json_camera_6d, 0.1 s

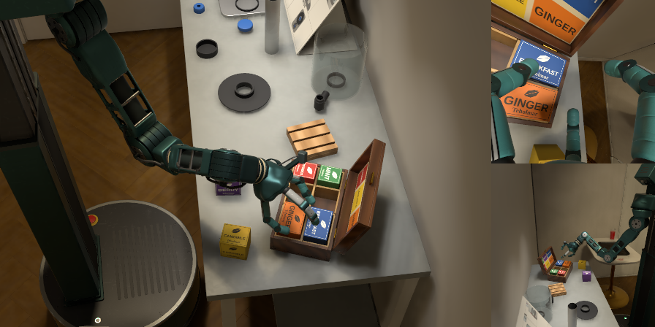R 131 122 1554, 63 70 33, -38 65 -66, 88, tips 0 -55 152, 44 25 153, -44 26 152. Base. Camera 2253, -1 -61 -79
{"arm": {"position": [0.131, 0.122, 1.554], "rotation": [0.679, -0.293, -0.673, -0.378, 0.646, -0.663], "gripper": 0.088, "thumb": [0.000, -0.055, 0.152], "index": [0.044, 0.025, 0.153], "middle": [-0.044, 0.026, 0.152]}, "base": [0.000, 0.000, 0.000]}

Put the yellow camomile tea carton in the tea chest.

{"arm": {"position": [0.094, 0.124, 1.551], "rotation": [0.571, -0.056, -0.819, -0.590, 0.666, -0.457], "gripper": 0.084, "thumb": [0.000, -0.050, 0.152], "index": [0.043, 0.025, 0.153], "middle": [-0.043, 0.025, 0.152]}, "base": [0.000, 0.000, -0.001]}
